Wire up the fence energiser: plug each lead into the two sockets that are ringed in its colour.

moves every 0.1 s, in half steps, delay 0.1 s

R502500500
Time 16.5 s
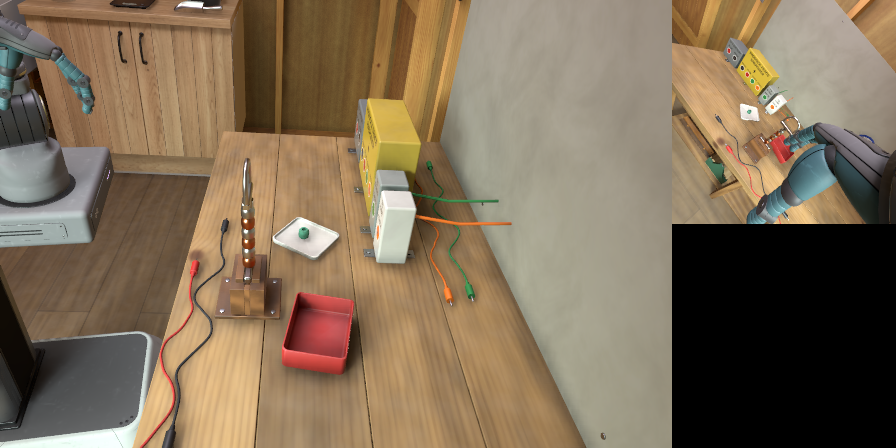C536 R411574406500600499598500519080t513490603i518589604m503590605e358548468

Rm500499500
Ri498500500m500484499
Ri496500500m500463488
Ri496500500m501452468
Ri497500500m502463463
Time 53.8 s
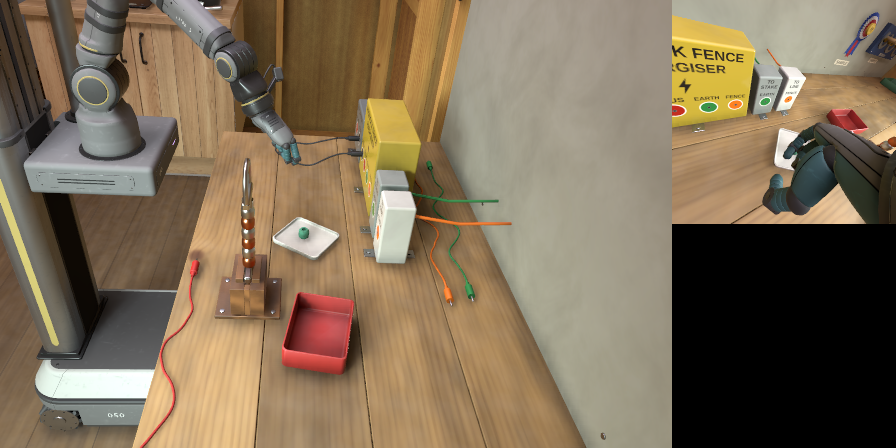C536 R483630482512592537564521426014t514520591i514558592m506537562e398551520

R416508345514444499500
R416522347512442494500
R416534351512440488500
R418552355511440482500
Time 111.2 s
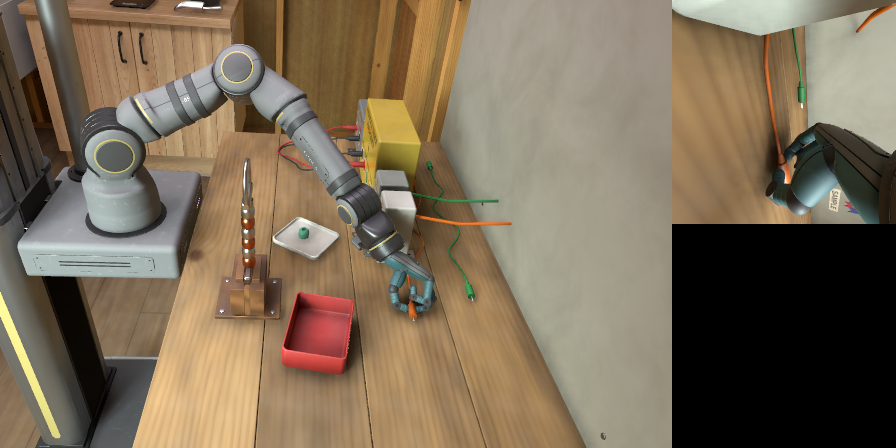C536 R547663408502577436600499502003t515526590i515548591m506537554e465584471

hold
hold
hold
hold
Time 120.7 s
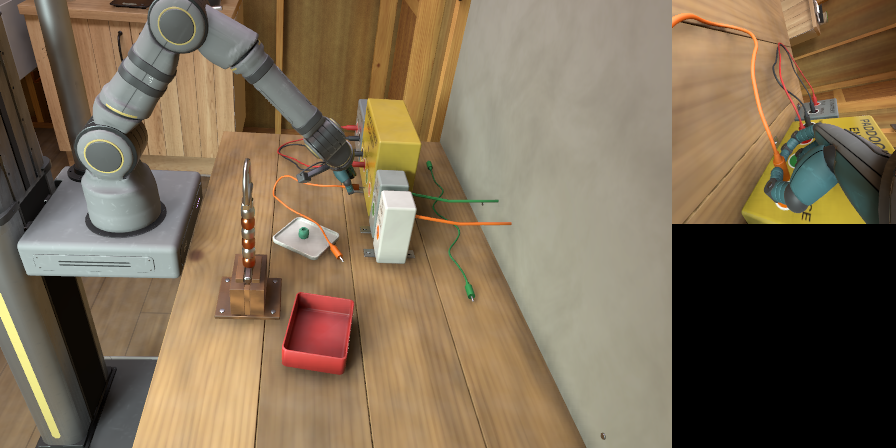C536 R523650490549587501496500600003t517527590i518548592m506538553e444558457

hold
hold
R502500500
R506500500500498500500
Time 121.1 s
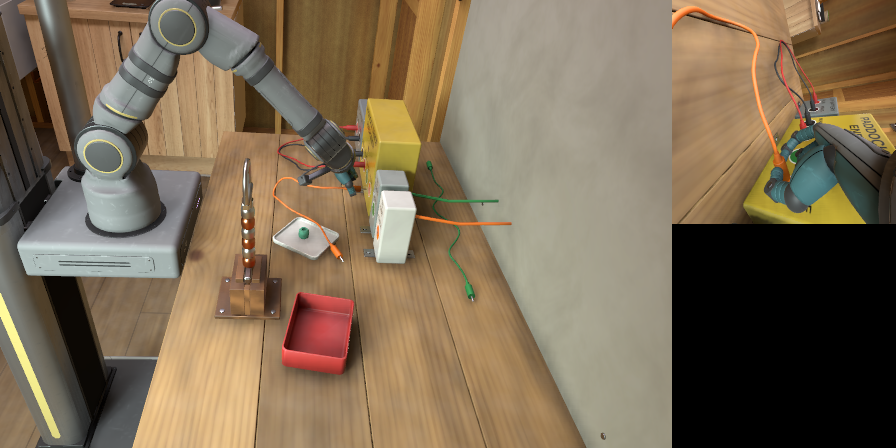C536 R523650489550587501496501600003t518527590i518548592m506538553e444558457

R510500500
R512500500
R512500498
R512500498
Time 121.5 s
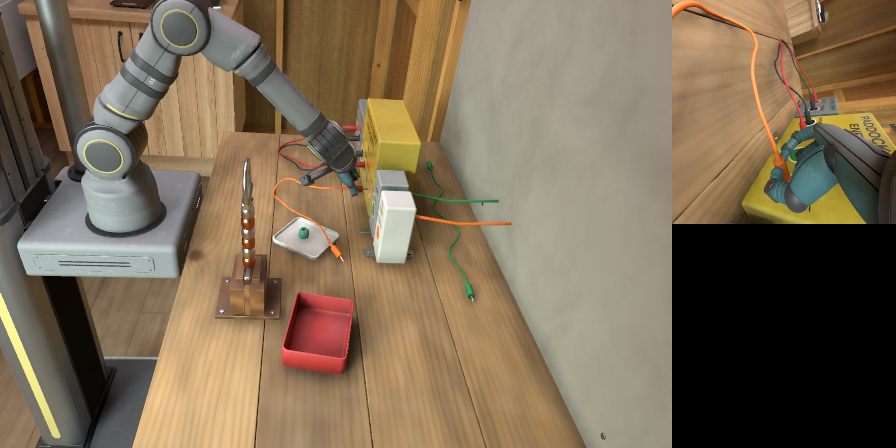C536 R525651489550587502496501600003t518527590i518548592m506538553e445558457

hold
hold
hold
R508500498t502514493i500486491
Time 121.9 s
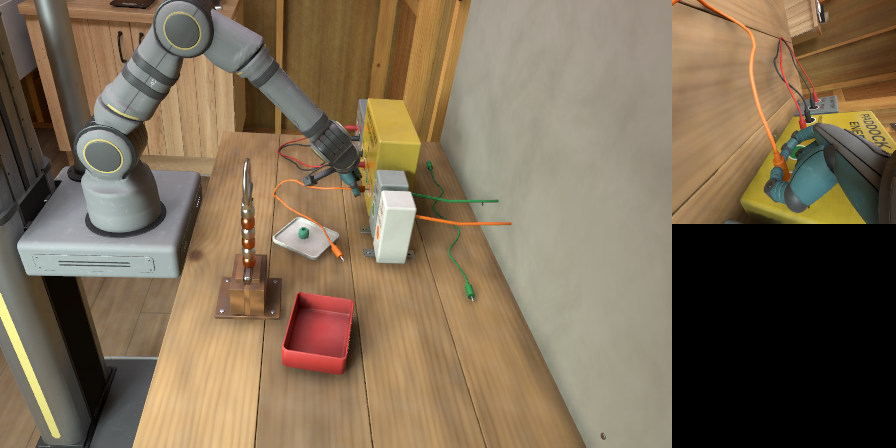C536 R526651489550587502495501600003t518527590i518548592m506538553e446559457

R514500499t503521487i502481485
R518500499t503522486i503480484
R522498495t502521487i504480485
R524498491t501520488
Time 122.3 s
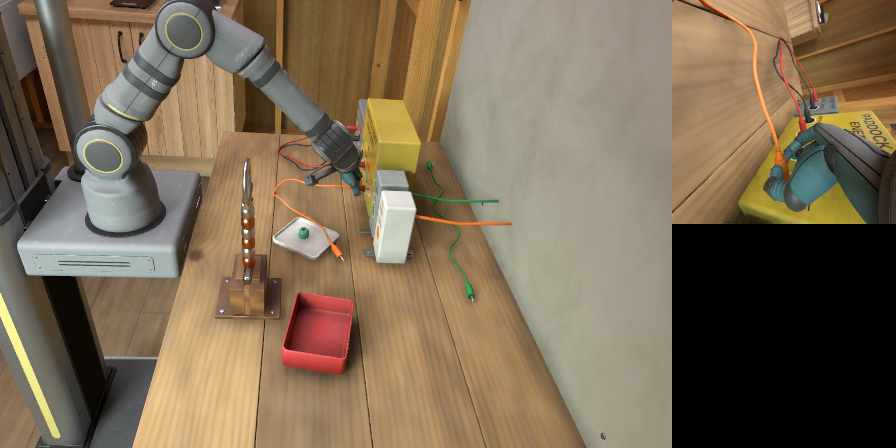C536 R526651490550587502495500600001t520529590i515548592m506538553e447560457

R526498489
R530498489
R532500489t496519489
hold
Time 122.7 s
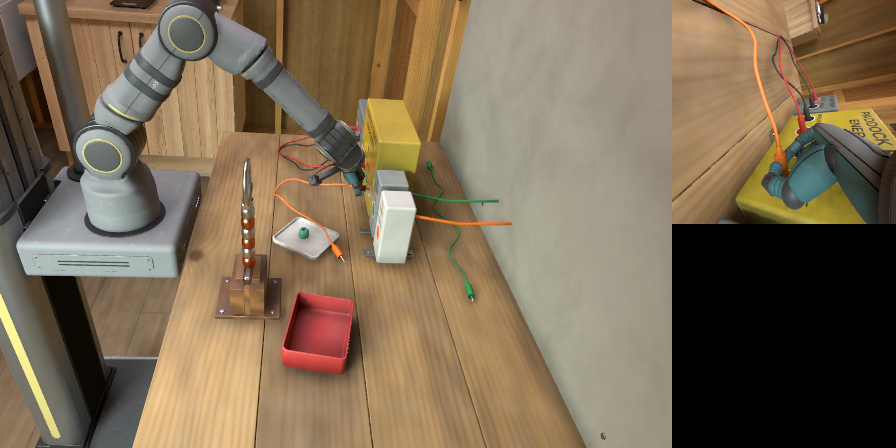C536 R528651490550587503494500600001t523530588i515548592m506538553e448561457

hold
hold
hold
hold
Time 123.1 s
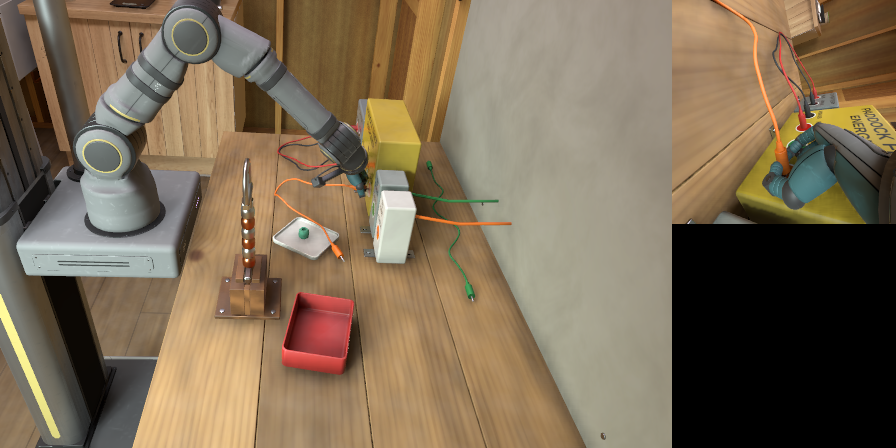C536 R529651490550587502494500600000t522530589i515548592m506538553e449562457

hold
R512496492t497519488i505479483
R510496492t497520488i505478483
R512498490
R518498489
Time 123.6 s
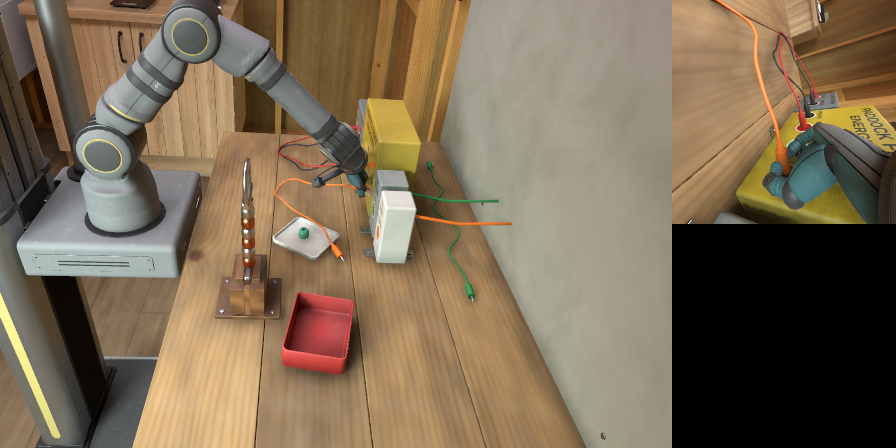C536 R529651490550587502495500600000t522530588i516548592m506538553e449561457

R522498489
R526498489
hold
R524496489
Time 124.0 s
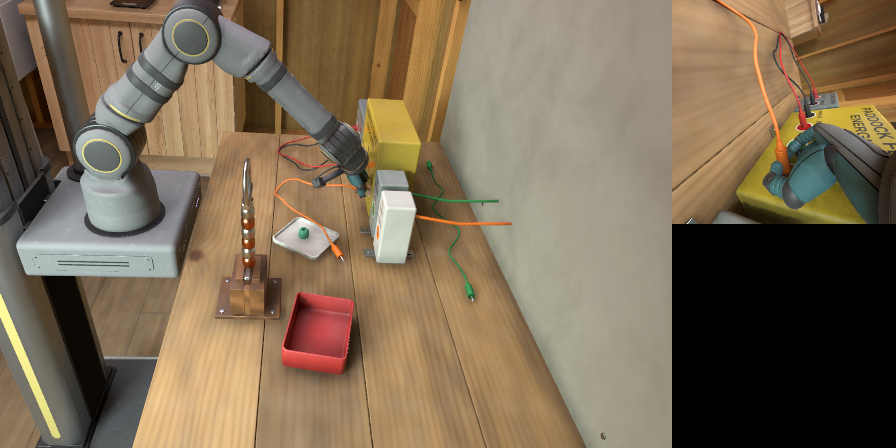C536 R530651489550587503494500600000t522531588i516549592m506538553e449562457

hold
hold
R514496493t496518489i504479484
R506496494t496514492i504481488
R500498496t495512493i503483489
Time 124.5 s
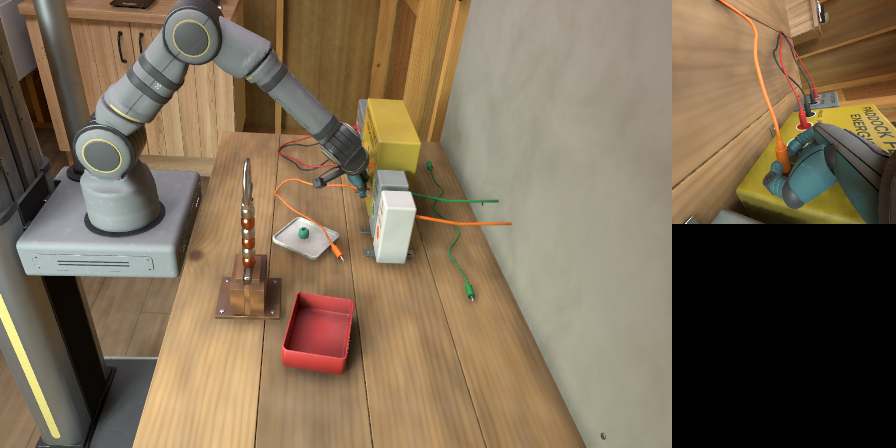C536 R530651489550587502494501600000t522531588i516548592m506538553e450562457

R496498498t497509496i502487493
R496498498t499504499i501495498
Rt501500500i501500500
Rt502500499i500501499
